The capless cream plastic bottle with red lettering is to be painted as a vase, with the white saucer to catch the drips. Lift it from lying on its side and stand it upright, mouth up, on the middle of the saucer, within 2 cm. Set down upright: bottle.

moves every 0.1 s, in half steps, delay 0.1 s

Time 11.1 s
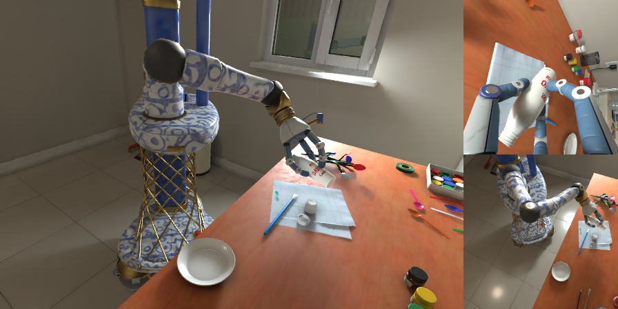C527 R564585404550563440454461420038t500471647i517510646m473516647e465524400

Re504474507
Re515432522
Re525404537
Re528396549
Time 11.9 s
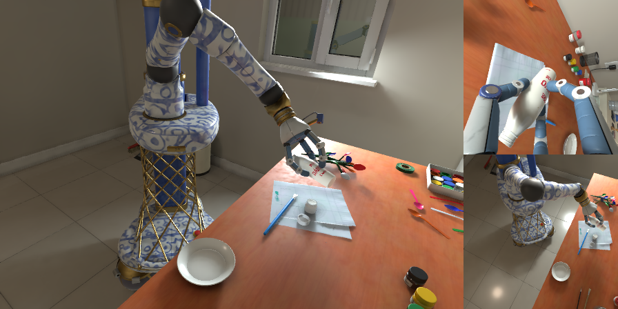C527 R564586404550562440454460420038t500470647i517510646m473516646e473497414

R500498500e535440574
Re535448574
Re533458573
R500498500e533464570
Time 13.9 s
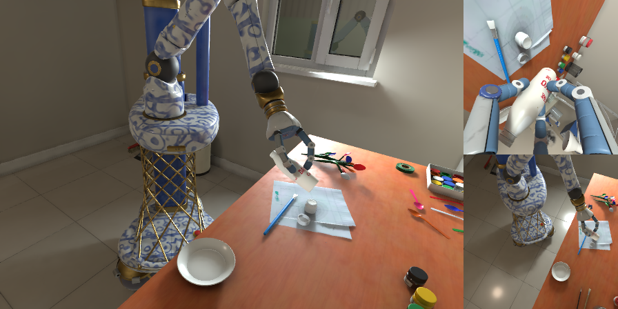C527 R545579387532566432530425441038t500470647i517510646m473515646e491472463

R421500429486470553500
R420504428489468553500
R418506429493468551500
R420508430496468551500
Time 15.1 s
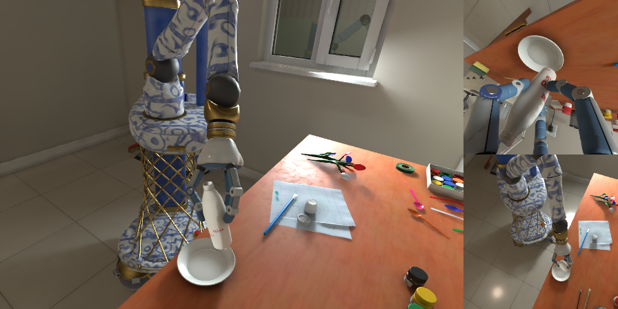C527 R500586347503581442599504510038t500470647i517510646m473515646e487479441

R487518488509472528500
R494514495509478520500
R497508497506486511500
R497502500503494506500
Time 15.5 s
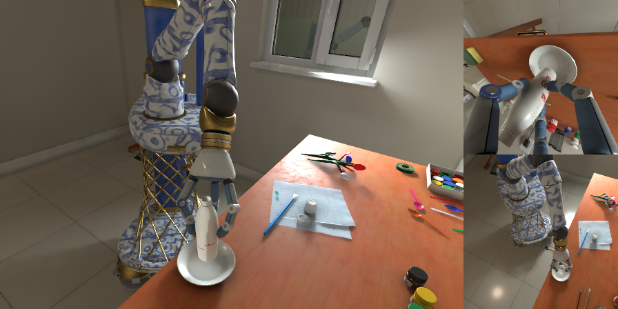C527 R496590344498585448592523533038t500470647i517510646m473515646e486482435

Rt500505498i499498499m505497498
hold
R500500500
R501502499
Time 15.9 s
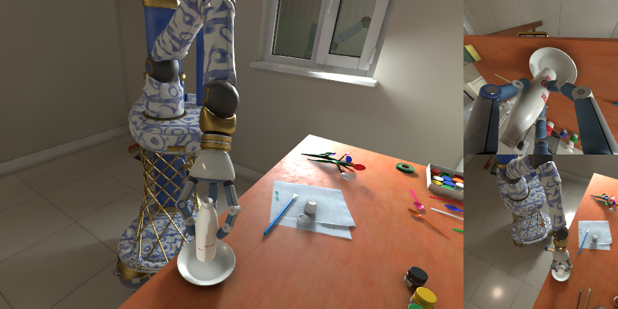C527 R496591344497586449590524536038t500471646i518510646m474516646e485483435

R501506499
R500508500
R501508501
R501508501499500501500t500504499m503495499
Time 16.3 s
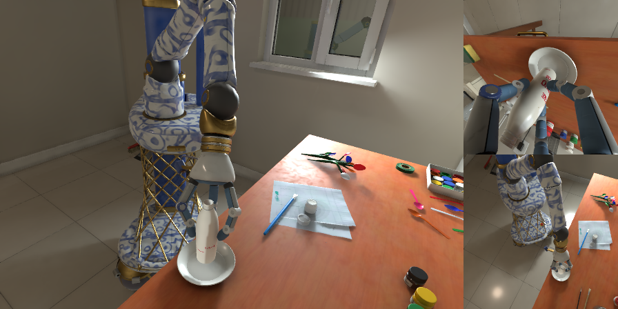C527 R496592344497586449590524536038t500471646i518510646m474516646e486483434

R501510499
R501510499
R500508500501500501500
R501508501
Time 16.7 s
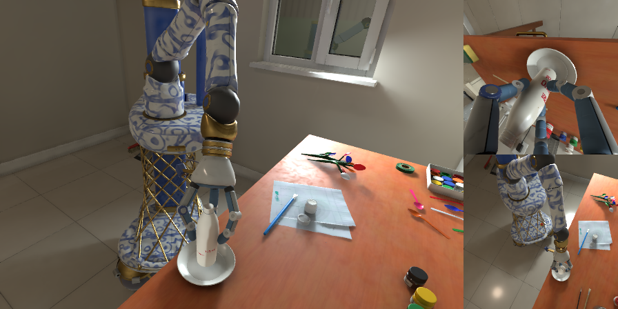C527 R496594343496586449590525536038t500471646i518510646m473516646e487485434

R503508500
R501508499i498499500
R500508500
R500506500
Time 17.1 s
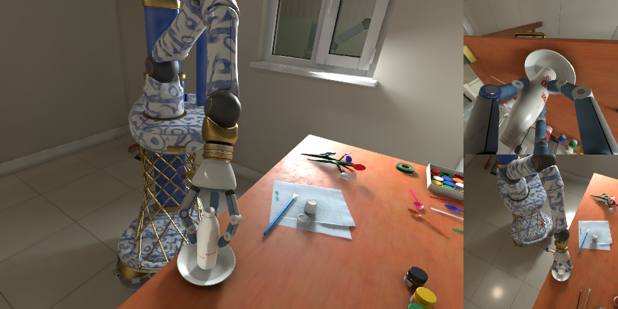C527 R497596343496586449590526536038t500471646i518510646m473516646e488486433

R500506500
R500506500
R500508500
R500498500
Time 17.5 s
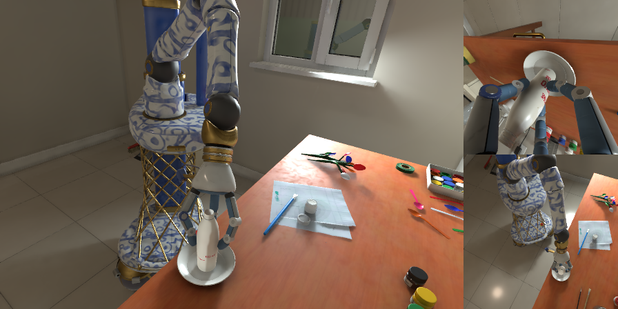C527 R496597343496586449590526536038t500470646i517510646m473515646e488487433

hold
hold
hold
hold
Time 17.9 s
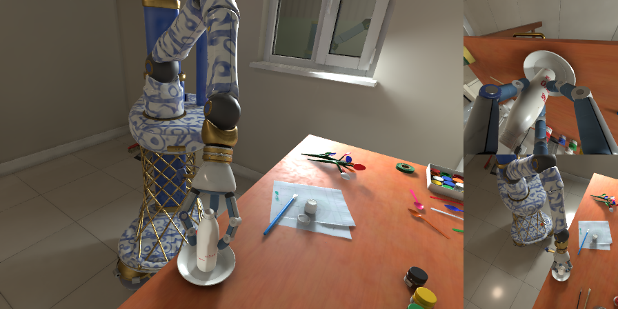C527 R497597343496586449590526536038t500470646i517510646m473515646e488487433

hold
Rt500503499m503498499
Rt500501500i499500500m501500500
Rt500499500i501500500m499500500
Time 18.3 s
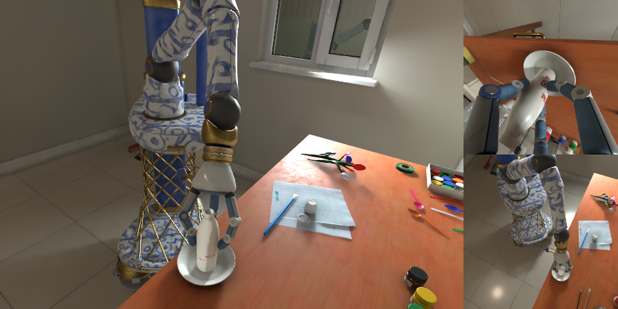C527 R497597343496586449590526536038t500470646i517510646m473515646e488487433

Rt500498500i502501500m498500500
Rt500498500i502501500m498501500
Rt500497500i503502500m498501500
Rt500493500i510506500m493504500
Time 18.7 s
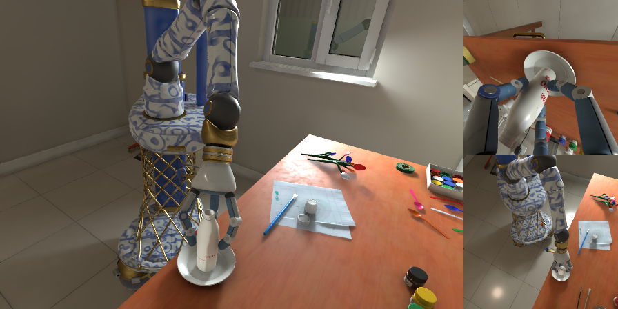C527 R497597343496586449590526536042t500468647i519510647m471516646e488487433

Rt500488500i518511500m489507500
Rt500491500m491505500
Rm496502500
Rt500499500m501500500
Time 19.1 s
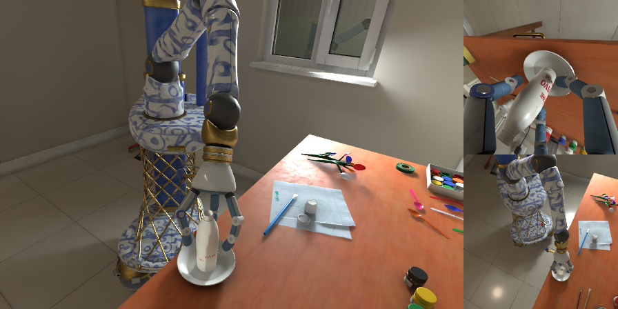C527 R497597343496586449590526536068t500457647i533519647m462522646e488487433

hold
R502494504
R500482511
R501464523
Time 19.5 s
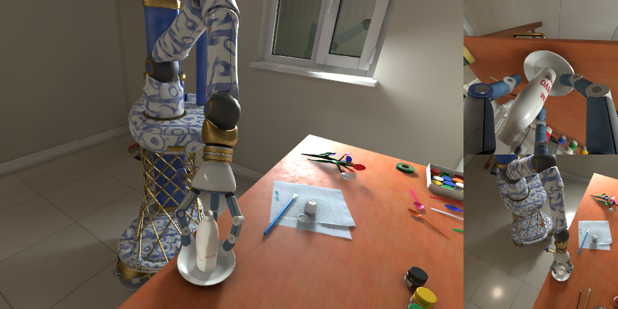C527 R497596344496586449590526536071t500457647i537522647m462522646e488486433

R501444537
R504432548
R505428554
R503428555
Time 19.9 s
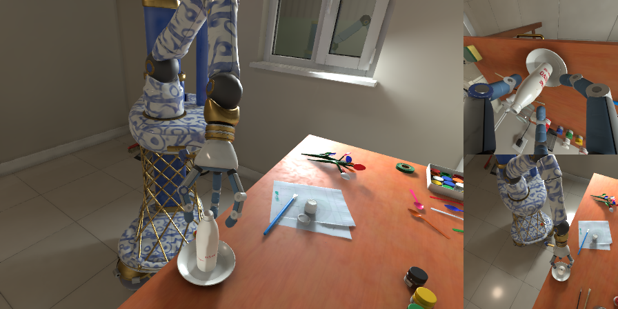C527 R497586351496586449590525536071t500457647i537522647m462522646e486478442

R505430556
R505438554
R503450544
R501466528
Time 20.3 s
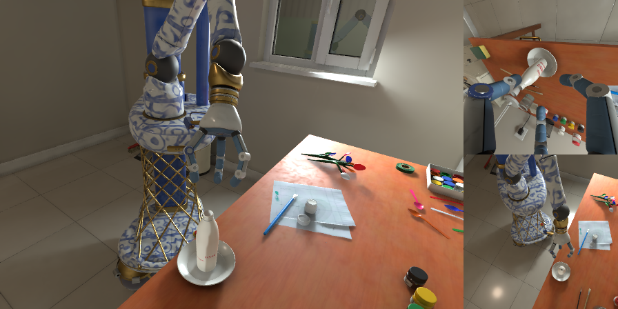C527 R498571363496586449590525536071t500457647i537522647m462522646e481468456

hold
hold
R501500499
hold
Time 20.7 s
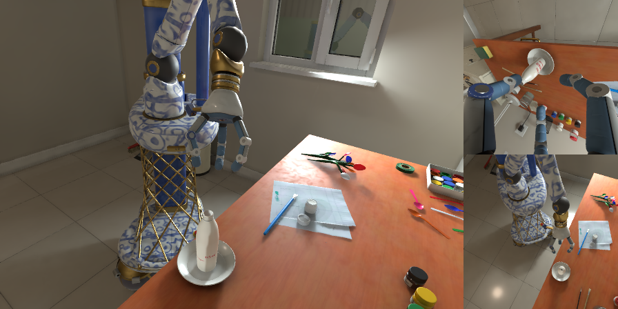C527 R498567366496586449590526536071t500457647i537522647m462522646e479466460

hold
hold
hold
hold
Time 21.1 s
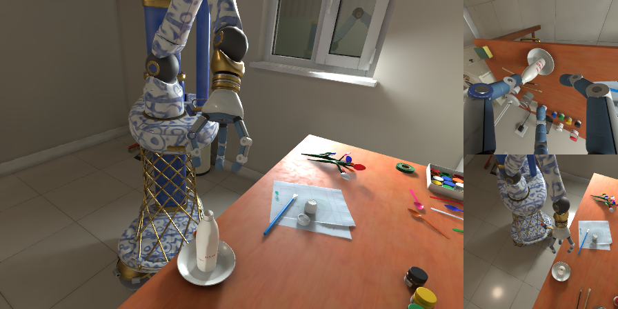C527 R498567366496586449590526536071t500457647i537522647m462522646e479466460

hold
hold
hold
hold
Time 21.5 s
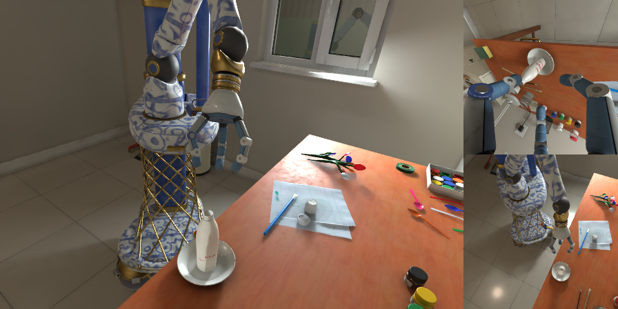C527 R498567366496586449590526536071t500457647i537522647m462522646e479466460

hold
hold
hold
hold
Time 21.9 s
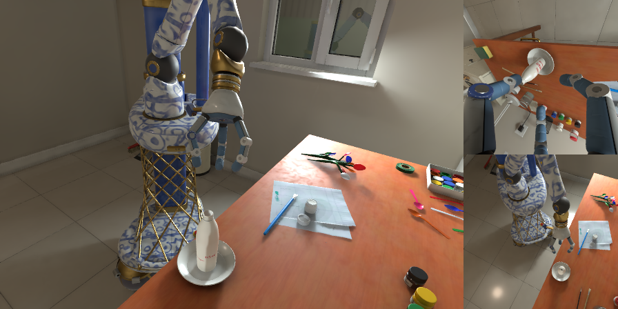C527 R498567366496586449590526536071t500457647i537522647m462522646e479466460

hold
hold
hold
hold
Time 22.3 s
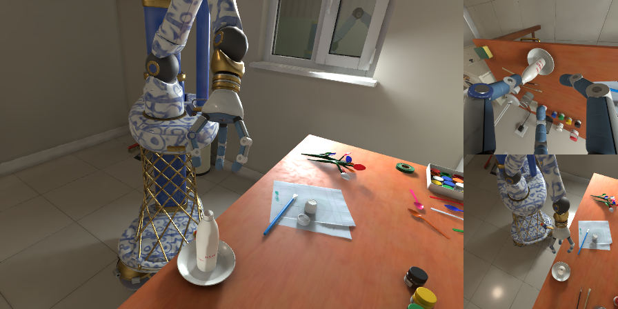C527 R498567366496586449590526536071t500457647i537522647m462522646e479466460

done
